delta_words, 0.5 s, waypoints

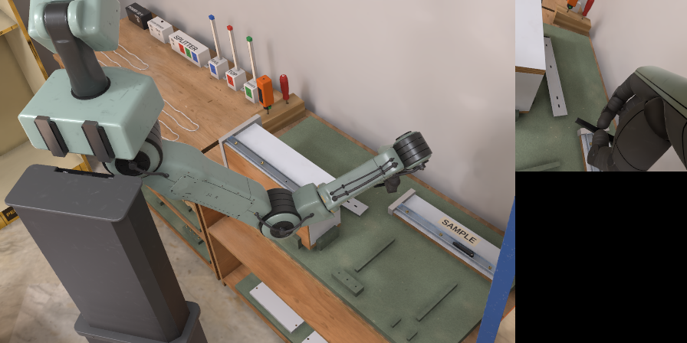R 195 1216 1095, -2 100 -3, -5 3 100, 0, tips 23 43 129, 25 65 130, 8 53 78, -14 51 69. Base. Camera 2252, -9 71 69, 99 13 0

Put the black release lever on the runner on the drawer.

R left 154 away 50 tipaway 4 cw 31 tipleft 6 open 1t500504499i501496498m500500500r500500500
